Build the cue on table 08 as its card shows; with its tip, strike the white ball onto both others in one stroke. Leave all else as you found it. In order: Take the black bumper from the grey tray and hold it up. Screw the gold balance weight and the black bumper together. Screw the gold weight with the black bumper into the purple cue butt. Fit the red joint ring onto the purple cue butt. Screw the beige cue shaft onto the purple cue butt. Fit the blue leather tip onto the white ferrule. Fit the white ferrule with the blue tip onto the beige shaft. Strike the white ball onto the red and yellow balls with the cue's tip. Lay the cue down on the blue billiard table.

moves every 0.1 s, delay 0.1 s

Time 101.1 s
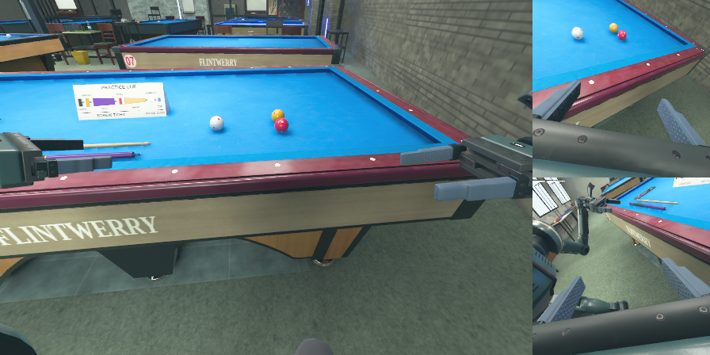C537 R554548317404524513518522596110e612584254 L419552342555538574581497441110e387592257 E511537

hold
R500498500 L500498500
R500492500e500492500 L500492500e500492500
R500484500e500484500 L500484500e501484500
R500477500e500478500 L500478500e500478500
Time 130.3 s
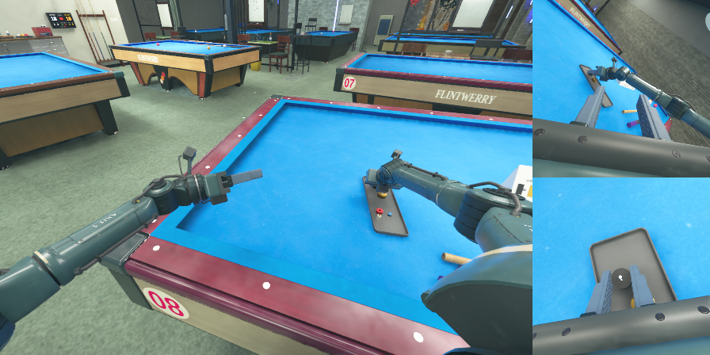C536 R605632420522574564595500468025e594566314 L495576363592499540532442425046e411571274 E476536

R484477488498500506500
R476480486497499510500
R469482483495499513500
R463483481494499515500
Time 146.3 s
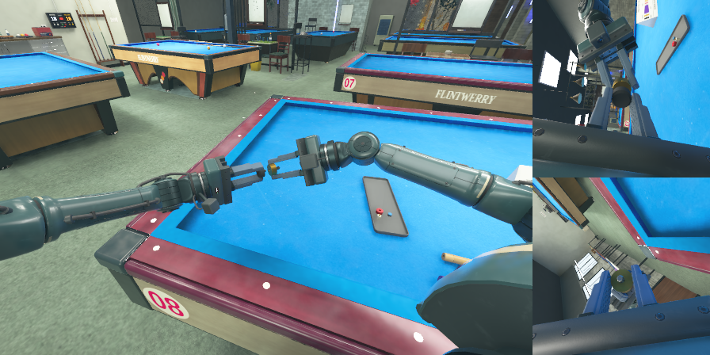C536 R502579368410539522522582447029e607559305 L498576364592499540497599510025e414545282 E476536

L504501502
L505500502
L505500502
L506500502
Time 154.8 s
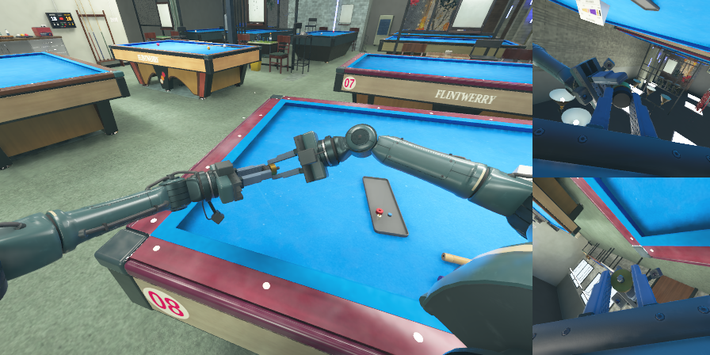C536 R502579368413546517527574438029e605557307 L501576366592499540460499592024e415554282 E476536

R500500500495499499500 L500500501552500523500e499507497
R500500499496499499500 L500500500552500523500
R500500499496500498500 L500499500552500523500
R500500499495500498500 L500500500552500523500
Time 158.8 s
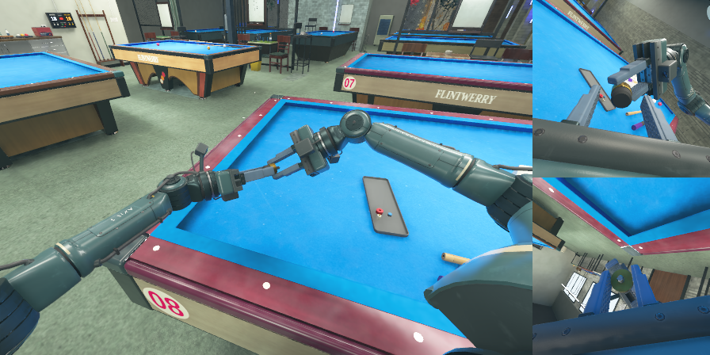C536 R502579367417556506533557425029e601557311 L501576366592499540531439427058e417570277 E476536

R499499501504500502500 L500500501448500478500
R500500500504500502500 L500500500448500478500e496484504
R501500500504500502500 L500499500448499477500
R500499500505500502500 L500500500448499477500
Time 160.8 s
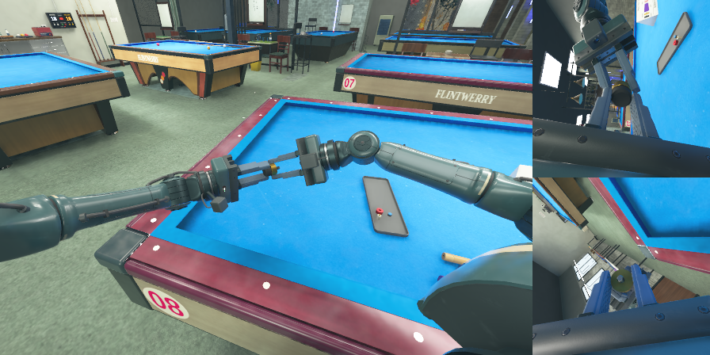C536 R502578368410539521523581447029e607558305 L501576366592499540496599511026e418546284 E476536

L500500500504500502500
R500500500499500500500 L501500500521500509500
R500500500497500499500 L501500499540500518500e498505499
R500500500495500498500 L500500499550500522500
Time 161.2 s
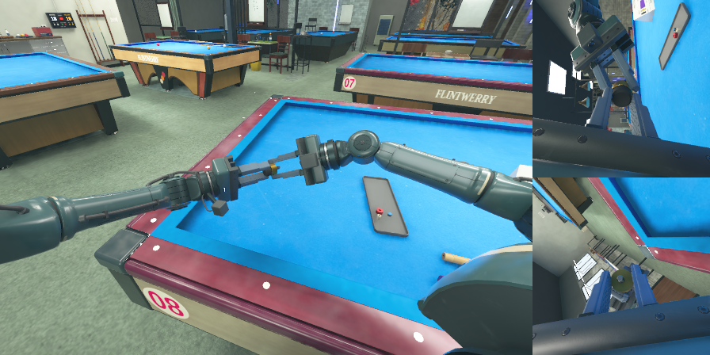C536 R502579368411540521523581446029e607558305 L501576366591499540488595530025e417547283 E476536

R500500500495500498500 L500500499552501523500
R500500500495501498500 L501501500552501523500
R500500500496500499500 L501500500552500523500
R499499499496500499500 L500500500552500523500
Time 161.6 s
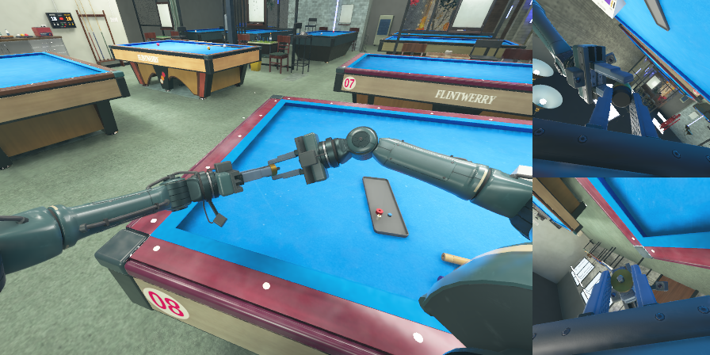C536 R502579368412545518526575440029e606557306 L501576366592498540462530588025e416553282 E476536

R499499499495500498500 L500500500552500523500
R499499499495500498500 L500501500552500523500
R500500499496499499500 L500501500552500523500e500509499
R500500499496499499500 L500501500552500524500
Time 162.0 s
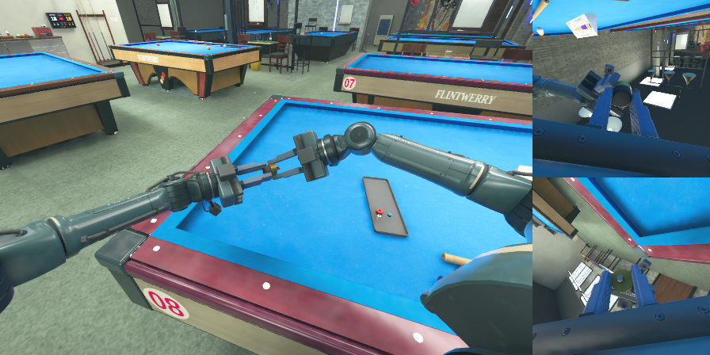C536 R502579368414548515528571435029e605557307 L501576366592498540463458583025e415557281 E476536

R500499499495499499500 L500500500551500524500
R499499498495499498500 L500500500551500523500
R500500499495499498500 L500501501552500523500
R500500499496499498500 L500501501552500523500
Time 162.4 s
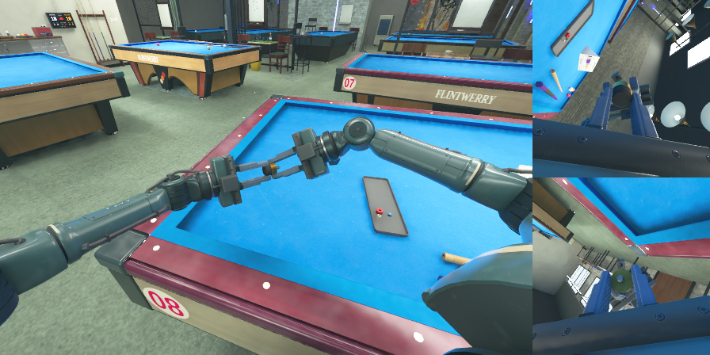C536 R502579368415551512530566431029e604557309 L501575366592499540487405528025e415561280 E476536

R500500499496499498500 L500500501552500523500
R500500498496500498500 L500500500552500523500
R500501498495500498500 L501500500552500524500
R500500499495499498500 L501500501552500524500
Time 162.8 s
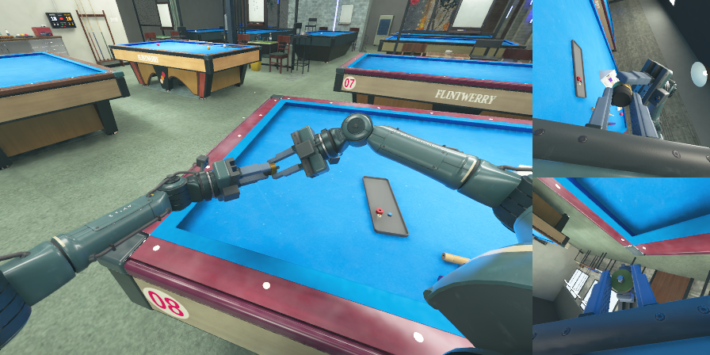C536 R502579368416554509531561427029e602557310 L501576366592499540519414453025e416566278 E476536

R500500499495499498500 L501500501552500523500e504508498
R500501499496500497500 L500500501551500523500
R500501499496500498500 L501500500551500523500
R500501499496500498500 L501500500552500523500
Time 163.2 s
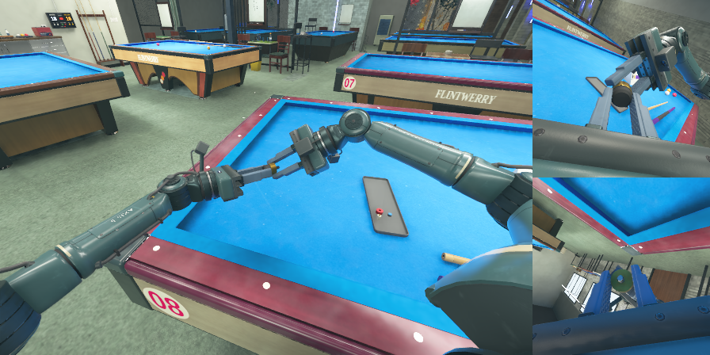C536 R502579368418557505533554423029e601557312 L501576366592499540539479410025e417571277 E476536

R500500499496500498500 L501499500552500523500
R500500499495500498500 L501499500552500523500
R500501500495500498500 L501499500552500523500
R500500500496500498500 L501499501552500523500
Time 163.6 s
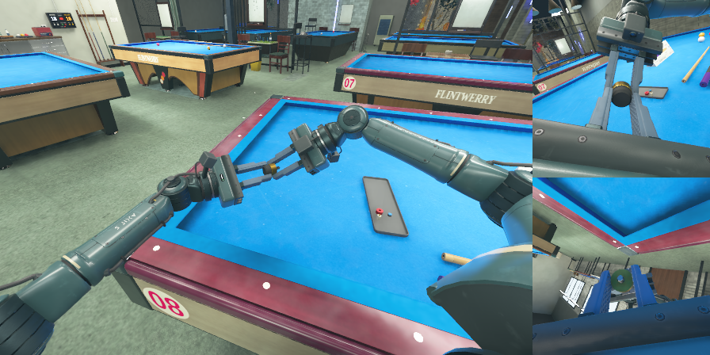C536 R502579367419559500535548420029e599557313 L501576366591500541533558426025e419576276 E476536

R500500500496500498500 L501499500549501521500
L501500500531501513500
L501500500512500505500e500499501
hold
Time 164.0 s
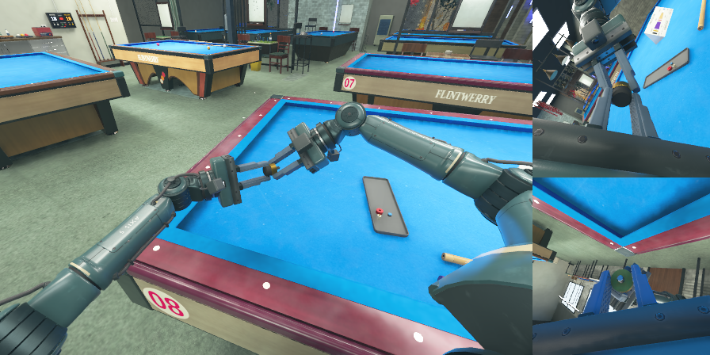C536 R502579367421561498536544418029e598557314 L501576366591499541514594470025e423579275 E476536

hold
R499500500500500500537
hold
hold
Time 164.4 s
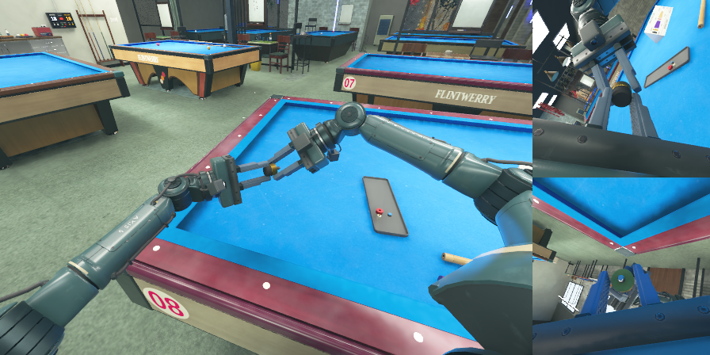C536 R502579367421561498536544418039e598557314 L501576366591499541514595471025e422579275 E476536

hold
hold
hold
R502500500
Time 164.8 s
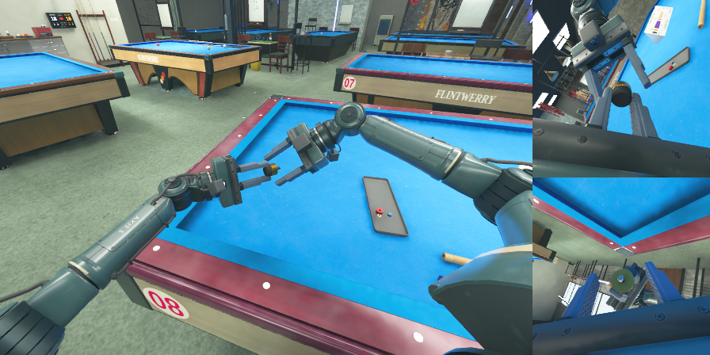C536 R502579367421561498536544418066e597557314 L501576366591499541514595471025e422579275 E476536

R506499502
R512497503 L498500499
R523497503499501499500 L490500495
R532498501499502497500 L481500491
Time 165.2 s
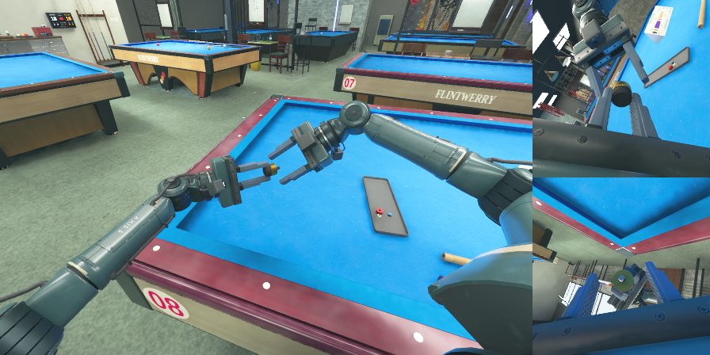C536 R506579368421561498536544418066e599556314 L500576366591499541514595471025e422579275 E476536

R541504494498505493500 L476499489
R546509487497507489500 L478499490496500498500
R550512482497508487500 L487500493479501491500
R551515480497508486500 L495500497461501482500
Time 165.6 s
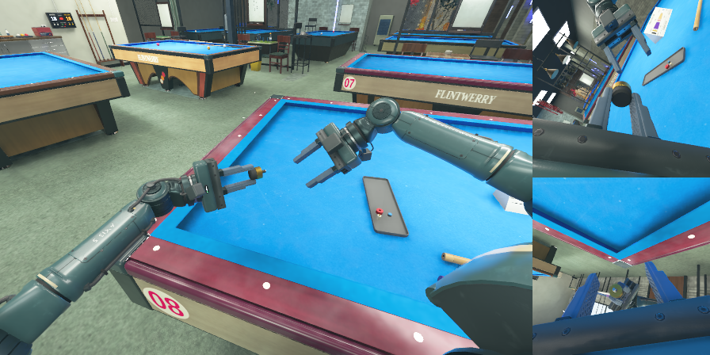C536 R524581365429570502534537413066e608551306 L491576362591499541516592466025e414580270 E476536

R551515480497509486500 L499499500452500478500
R552515480496509486500 L500500500450499478500
R552514479496508486500 L500500500450499478500
R552514479497508486500 L500500500449500477500e493486504
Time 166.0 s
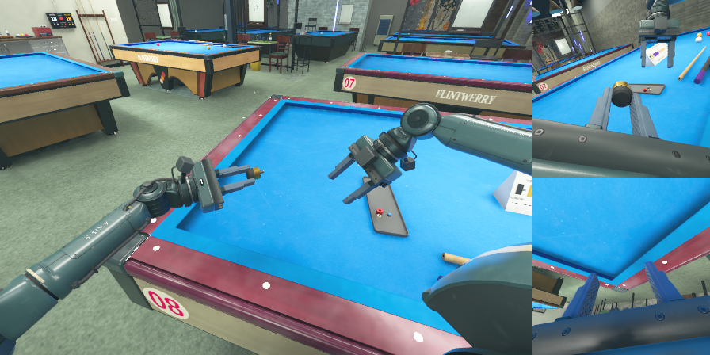C536 R546587356445583506529526408066e618541292 L491576361591499541537541417025e410577271 E476536

R552514479497509486500e511478469 L500500501449500477500
R552514479496509486500e508480471 L500500501450500478500
R552514479496509486500 L500500500450500478500
R552514478496508485500 L500499500450499477500
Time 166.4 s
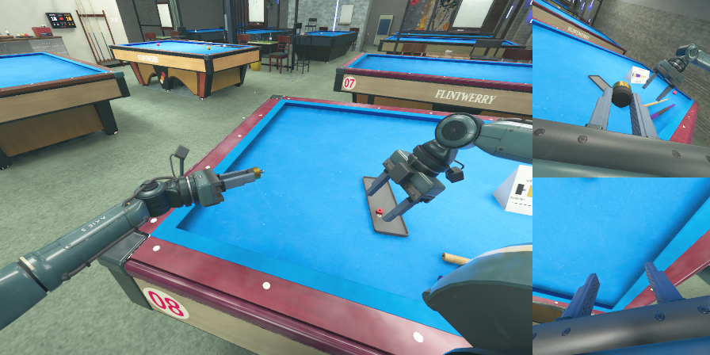C536 R568593347464593508521516404066e623531278 L491576362592499540537462415025e408571272 E476536

R552513479497509485500 L500499500450499477500
R552513479497509486500 L500500499450500477500
R553513479497509486500 L500500500449500477500
R553513478497509486500 L500500500449500478500e497483505
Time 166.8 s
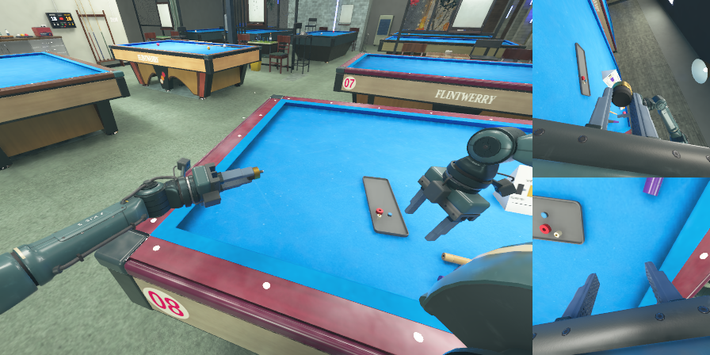C536 R590599338485599507510508401066e623521267 L491576362591499541513407467025e406566273 E476536

R552513478496509486500 L500500500450500478500
R552512478496509486500 L500500500450500477500
R552512478497509486500 L500500500450500477500
R552511478497509486500 L500499500450500477500
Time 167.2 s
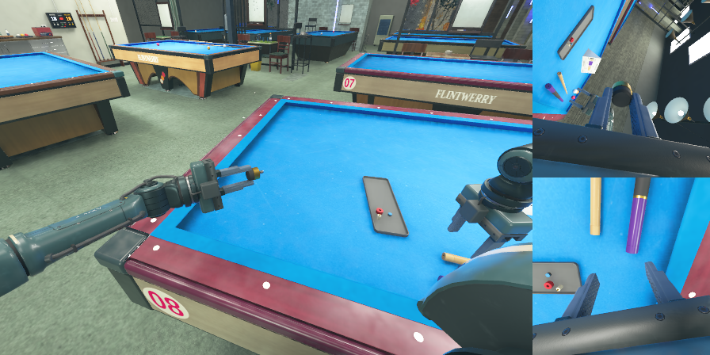C536 R612604328506600502498502400066e622514261 L491576362591499540481410540025e405560275 E476536

R552511478497508486500 L500499500450500478500e501483505
R553512478496509485500 L501500500450500478500
R553511477496509485500 L500500500450500477500
R552511477497509486500 L500500500449500477500
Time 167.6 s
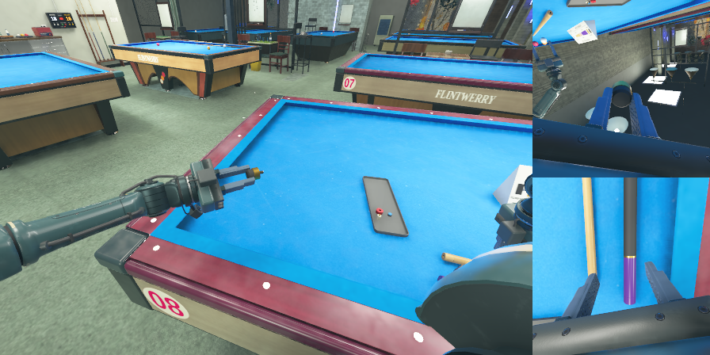C536 R635610318526596495485499401066e620510261 L491576362591499540461469587025e405554277 E476536

R552510477497509486500 L500499500450500477500
R551511477497509486500 L500499500450500478500e503484503
R549510478497508486500 L500501500450500477500
R545509480497507487500 L500500500450500477500
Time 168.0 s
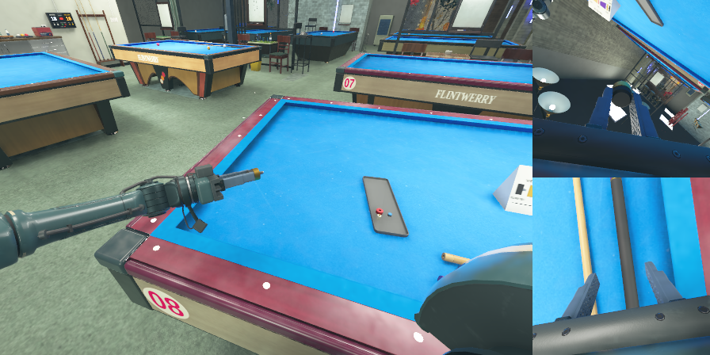C536 R657614308544589486472499404066e620511264 L491576362592499540465548580025e407549278 E476536

R533507485498506491500e503510507 L500500500450500477500
R521504491499504494500 L500499500453500479500
R510502496 L500499500470500487500
L500500500488500495500
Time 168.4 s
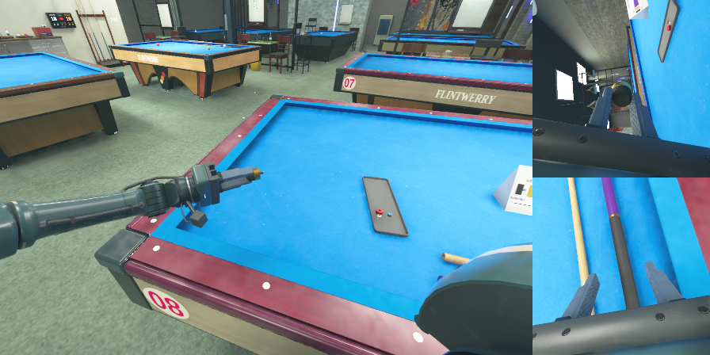C536 R669617303553582480465500406066e621514267 L491576362592499540488595529025e408544280 E476536

hold
hold
R501507499500500500475
R503515498
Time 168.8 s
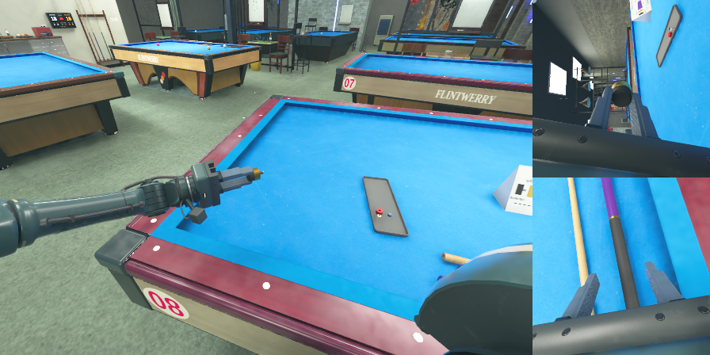C536 R670617303553582480465500406066e621514267 L491576362592500540490596524025e409543280 E476536

R505525498499499500500
R507531497
R507531497
R507526497
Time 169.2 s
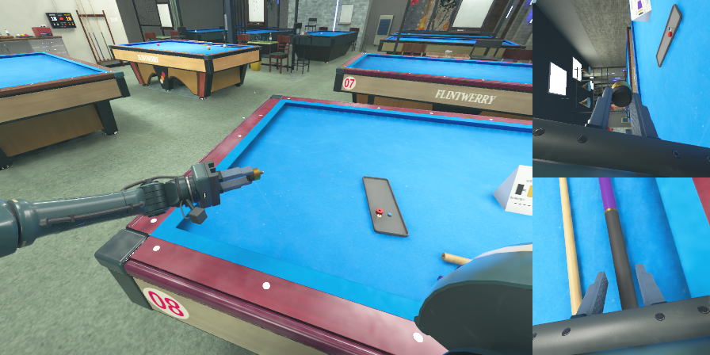C536 R672628301553582480466499406041e622520272 L491576362591500540490596524025e409543280 E476536

R507519498
R506513498
R505509498
R504507498
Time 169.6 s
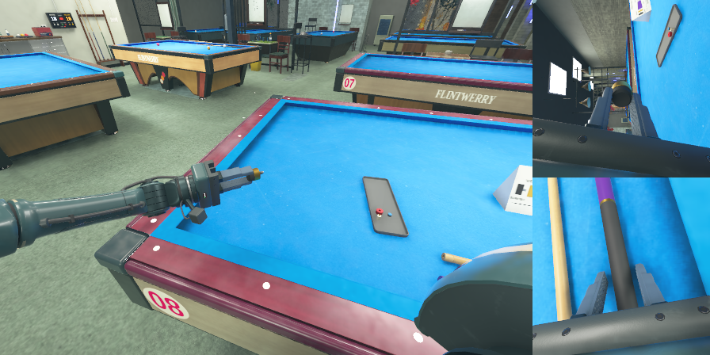C536 R675636300553582480466499406041e622527277 L491576362592500540490596524025e409543280 E476536

hold
hold
hold
R501501500500499500460
R501500500
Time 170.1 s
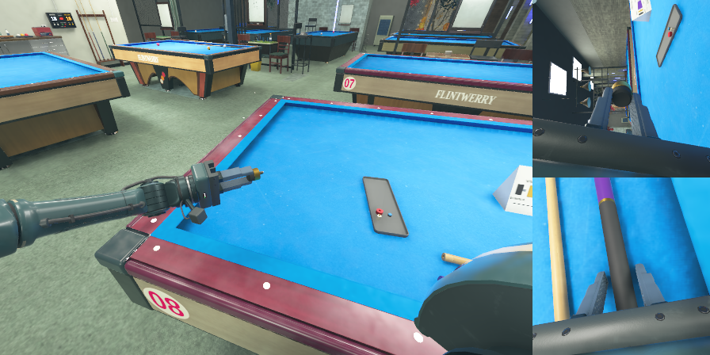C536 R675637300553582480466499406041e623528277 L491576362592500540490596524025e409544280 E476536

R501500500500500500500
hold
R500500500
R500499500
R500495500
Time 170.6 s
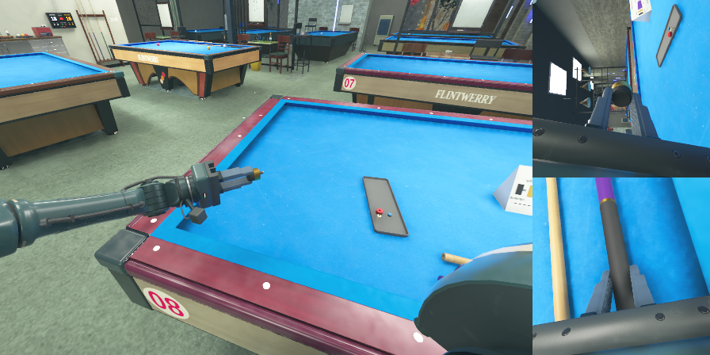C536 R675637300554582480467499406025e623528277 L491576362592500540490596524025e409544280 E476536

R500488500
R500478500
R499469501
R495467505502499499500
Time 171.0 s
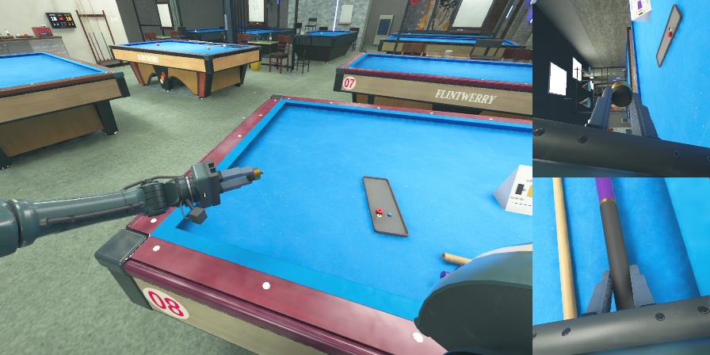C536 R675631300553582480466499406025e622524275 L491576362592500540490596524025e409543280 E476536

R489469511505498500500e498479481
R482473519508497500500e498483481
R475476526511496500500
R468481533514495500500
